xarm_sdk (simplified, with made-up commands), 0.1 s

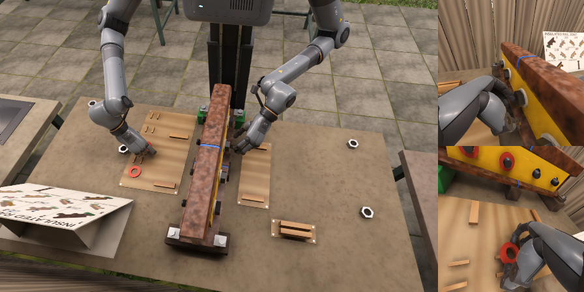R 430 -279 9, -22 -2 -98, 58 80 -15, 26, tips 17 17 108, 27 75 108, 6 44 68, -13 40 60. L 411 83 116, 0 -61 -79, -100 0 -1, 34, tips 16 -21 123, 26 -72 124, 6 -72 125, -13 -40 66. Base. Camera 840 87 795, -51 -8 -86, -15 99 0
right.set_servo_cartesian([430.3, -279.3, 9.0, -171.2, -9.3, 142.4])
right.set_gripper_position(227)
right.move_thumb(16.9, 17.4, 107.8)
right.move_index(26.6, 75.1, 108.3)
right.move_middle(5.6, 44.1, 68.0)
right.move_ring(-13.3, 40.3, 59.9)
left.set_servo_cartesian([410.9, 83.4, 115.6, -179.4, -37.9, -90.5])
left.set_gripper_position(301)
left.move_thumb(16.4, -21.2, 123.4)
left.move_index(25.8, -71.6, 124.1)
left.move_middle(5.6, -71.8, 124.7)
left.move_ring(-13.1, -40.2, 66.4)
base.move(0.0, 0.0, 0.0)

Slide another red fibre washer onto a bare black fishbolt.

right.set_servo_cartesian([430.3, -279.3, 21.9, -171.2, -9.3, 142.4])
right.set_gripper_position(97)
right.move_thumb(18.1, 21.1, 106.6)
right.move_index(26.6, 71.6, 107.4)
right.move_middle(5.6, 44.1, 65.8)
right.move_ring(-13.2, 41.2, 57.8)
left.set_servo_cartesian([410.9, 83.4, 115.6, -179.4, -37.9, -90.6])
left.move_thumb(16.4, -21.3, 123.4)
left.move_index(25.8, -72.6, 125.1)
left.move_middle(5.6, -72.7, 124.6)
left.move_ring(-13.2, -40.2, 66.5)
